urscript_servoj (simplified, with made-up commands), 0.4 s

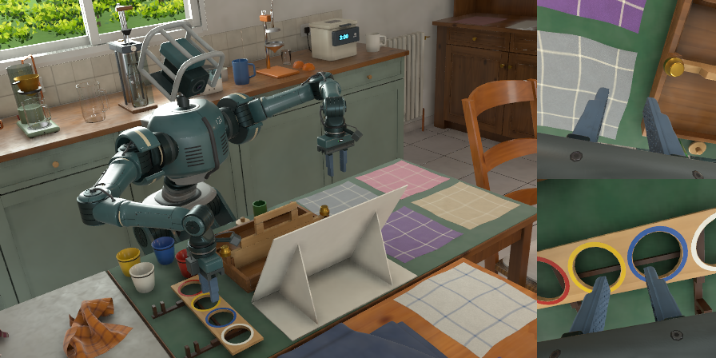R joints 88 56 -89 82 -91 89 -51, 519 -360 76, 0 0 -100, 98 -22 0, 39. L joints 113 46 -104 96 -73 92 -146, 477 226 190, 0 0 -100, -25 -97 0, 39. Torso joints 302. Base. Camera 1496 -1046 901, -66 63 -41, 71 69 -9
right: servoj([1.5333, 0.9728, -1.5545, 1.4268, -1.5865, 1.5527, -0.8942])
right: rq_move(164)
left: servoj([1.9799, 0.7962, -1.8148, 1.6683, -1.2819, 1.5993, -2.5505])
left: rq_move(164)
set_torso([0.302])
set_base([0.000, 0.000, 0.0000])

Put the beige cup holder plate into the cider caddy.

right: servoj([1.4614, 0.9644, -1.5705, 1.4146, -1.6162, 1.4708, -0.8962])
right: rq_move(168)
